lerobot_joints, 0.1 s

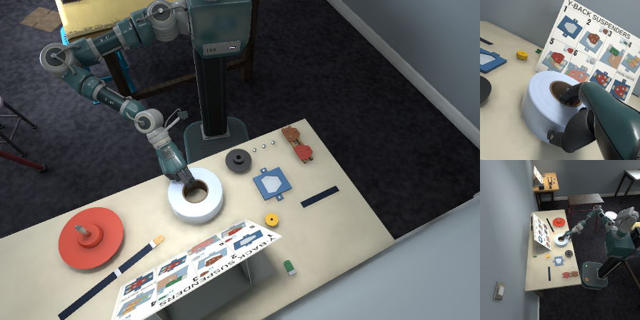R joints 64 76 -87 126 28 -33 72, 498 -172 51, 21 29 -93, 95 17 27, 46, tips 15 21 124, 23 82 125, 6 81 125, -10 40 62, -21 40 55. Torso joints 628. Base. Camera 969 -130 954, -48 14 -87, 21 98 4
{"j1.pos": 64.4, "j2.pos": 75.8, "j3.pos": -86.8, "j4.pos": 125.7, "j5.pos": 28.4, "j6.pos": -32.9, "j7.pos": 72.3, "grip.pos": 48, "thumb_x.pos": 15.3, "thumb_y.pos": 20.8, "thumb_z.pos": 124.3, "index_x.pos": 23.3, "index_y.pos": 81.9, "index_z.pos": 125.4, "middle_x.pos": 6.2, "middle_y.pos": 81.1, "middle_z.pos": 125.2, "ring_x.pos": -9.9, "ring_y.pos": 40.1, "ring_z.pos": 61.5, "little_x.pos": -20.8, "little_y.pos": 39.7, "little_z.pos": 55.1, "t1.pos": 627.6, "forward.pos": 0.0, "left.pos": 0.0, "turn_left.pos": 0.0}

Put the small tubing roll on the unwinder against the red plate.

{"j1.pos": 67.3, "j2.pos": 77.2, "j3.pos": -85.7, "j4.pos": 127.5, "j5.pos": 33.4, "j6.pos": -34.8, "j7.pos": 69.8, "grip.pos": 32, "thumb_x.pos": 18.7, "thumb_y.pos": 59.5, "thumb_z.pos": 109.2, "index_x.pos": 22.3, "index_y.pos": 59.4, "index_z.pos": 121.4, "middle_x.pos": 6.0, "middle_y.pos": 59.4, "middle_z.pos": 119.1, "ring_x.pos": -9.9, "ring_y.pos": 40.1, "ring_z.pos": 58.5, "little_x.pos": -20.8, "little_y.pos": 39.7, "little_z.pos": 53.1, "t1.pos": 627.9, "forward.pos": -0.1, "left.pos": 0.0, "turn_left.pos": 0.0}
